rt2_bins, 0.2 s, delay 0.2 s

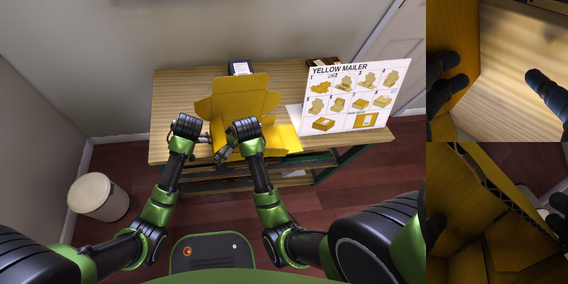R 478 -83 36, -6 41 -91, -82 50 27, 100, tips 0 -60 146, 12 58 146, -12 56 147. L 518 15 56, 34 -39 -86, -3 90 -43, 59, tips 0 37 145, 12 -44 148, -12 -35 146. Base. Head -5 59. Camera 98 -6 759, 51 -5 -86, -9 -100 0

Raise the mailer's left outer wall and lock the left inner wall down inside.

0 128 128 128 128 128 128 84 128 129 128 128 128 128 128 128 128 128 128 128 128 128 128 135 128 128 128 128 131 127 128 128 128 128 128 128 128 128
